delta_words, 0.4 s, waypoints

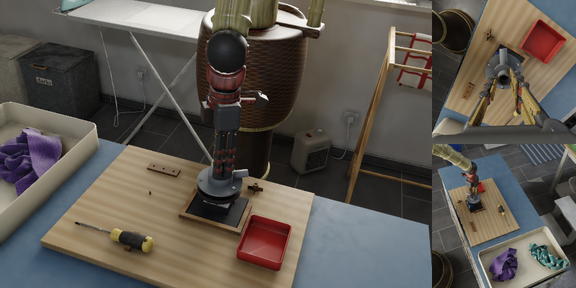R 36 599 745, 0 100 0, 22 0 -97, 30. Camera 759, 2 59 81, 100 -4 0

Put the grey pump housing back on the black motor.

R left 1 down 9 close 30
